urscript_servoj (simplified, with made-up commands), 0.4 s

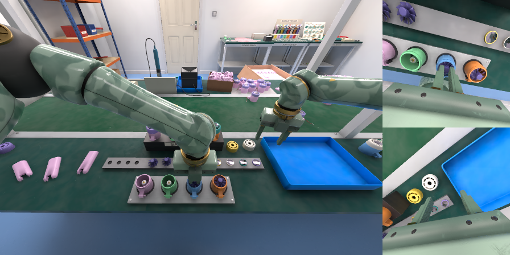R joints 128 49 -119 95 -104 92 -147, 566 -298 94, -1 0 -100, -34 -94 0, 66. L joints 130 6 -116 111 125 -71 115, 421 -10 64, 0 -1 -100, 0 -100 1, 12. Torso joints 169. Base. Head 0 42. Camera 229 0 457, 74 0 -67, 0 -100 0
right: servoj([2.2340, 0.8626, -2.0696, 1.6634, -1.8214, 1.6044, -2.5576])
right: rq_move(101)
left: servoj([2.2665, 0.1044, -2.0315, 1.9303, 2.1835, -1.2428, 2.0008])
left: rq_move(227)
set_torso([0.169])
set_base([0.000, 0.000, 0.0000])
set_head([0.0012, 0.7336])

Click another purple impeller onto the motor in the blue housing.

right: servoj([2.2385, 0.8639, -2.0691, 1.6658, -1.8216, 1.6075, -2.5579])
left: servoj([2.2725, 0.1090, -2.0287, 1.9338, 2.1948, -1.2481, 1.9974])
left: rq_move(192)
set_base([0.000, 0.000, -0.0002])
set_head([0.0026, 0.7335])
